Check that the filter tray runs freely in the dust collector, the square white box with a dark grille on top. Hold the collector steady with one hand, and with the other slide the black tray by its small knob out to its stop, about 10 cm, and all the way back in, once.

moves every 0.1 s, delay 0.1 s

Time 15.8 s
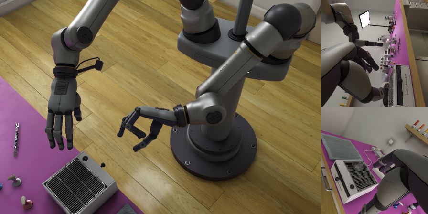C551 R435680373499595470494470405106t517488636i528615637m505616638r482616634 L474686368435553446576543451022t516480637i525419638m506464598r489470588

done
